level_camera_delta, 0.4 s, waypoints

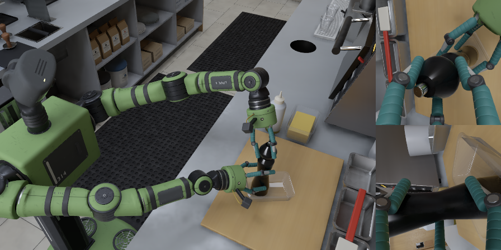R 245 857 669, 93 21 29, -3 85 -53, 79. L 241 755 676, 21 84 -49, -96 27 5, 50. Camera 966, 0 69 73, 100 1 0

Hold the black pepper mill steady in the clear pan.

R502497498501500499460 L499499498499500501490
